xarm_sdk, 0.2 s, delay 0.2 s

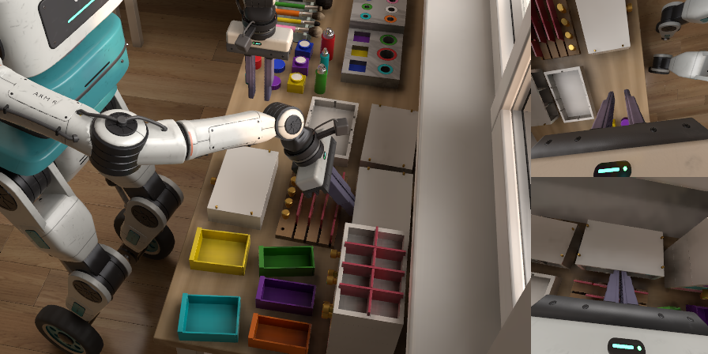R 671 61 44, 55 15 -82, 27 -96 0, 3. L 386 216 108, 0 0 -100, -97 -23 0, 24. Base. Camera 871 -745 1090, -28 58 -76, 90 44 0
right.set_servo_cartesian([671.0, 60.8, 44.2, 179.9, -34.7, 15.8])
right.set_gripper_position(23)
left.set_servo_cartesian([385.8, 216.3, 108.5, -180.0, -0.3, -76.7])
left.set_gripper_position(157)
base.move(0.0, 0.0, 0.0)

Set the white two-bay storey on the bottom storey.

right.set_servo_cartesian([603.5, 42.7, 84.6, 179.9, -34.9, 15.3])
right.set_gripper_position(0)
left.set_servo_cartesian([385.6, 216.1, 108.6, -179.9, -0.2, -76.7])
base.move(-0.2, 0.0, 0.0)
